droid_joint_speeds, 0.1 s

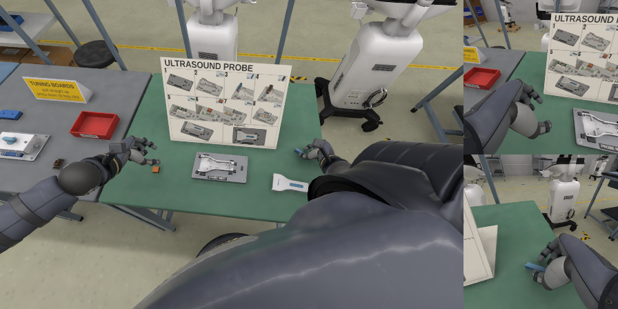R joints -50 21 21 123 -4 -38 95, 299 -440 29, 53 20 -83, 36 -93 0, 8, tips 15 31 123, 16 63 124, 6 44 73, -10 40 65, -21 40 59. L joints 55 47 -85 114 30 -38 90, 486 43 125, -7 -57 -82, -99 11 0, 24, tips 15 -20 125, 15 -74 125, 6 -43 74, -10 -40 66, -22 -39 60. Torso joints 832. Base. Head -28 61. Camera 108 -31 665, 42 -23 -88, -47 -88 0

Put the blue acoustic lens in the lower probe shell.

[0.07, -0.04, -0.04, -0.11, -0.05, 0.06, -0.02, 0.94, 0.000, 0.000, 0.000, 0.000, 0.000, 0.000, 0.001, -0.010, -0.001, 0.000, 0.000, 0.000, 0.005, -0.010, -0.004, 0.00, 0.00, 0.00, 0.00, 0.00, 0.00, 0.00, 0.75, 0.000, 0.000, 0.000, 0.000, 0.000, 0.000, 0.000, 0.000, 0.000, 0.000, 0.000, 0.000, 0.000, 0.000, 0.000, 0.000, 0.000, 0.000, 0.00, 0.00, 0.00]
